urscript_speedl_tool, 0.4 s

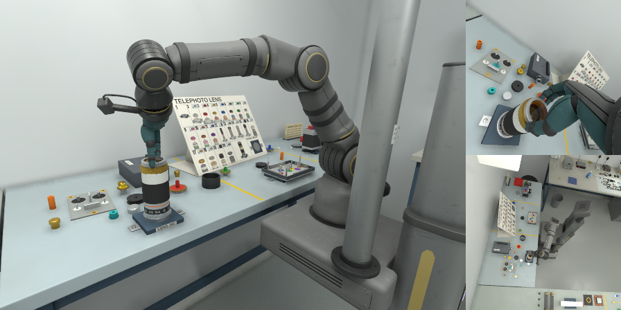R -172 161 531, 0 100 0, -24 0 97, 45, tips 15 10 105, 21 68 105, 5 68 105. Base. Camera 314, 0 27 96, 100 -2 0

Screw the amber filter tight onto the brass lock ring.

speedl(in_tool([-0.001, -0.001, -0.002, 0.00, 0.01, -0.20]), a=5)
rq_move(99)
set_thumb([-0.002, -0.062, 0.010])
set_index([0.005, 0.038, 0.005])
set_middle([0.000, 0.038, 0.008])
set_base([0.000, 0.000, 0.000])
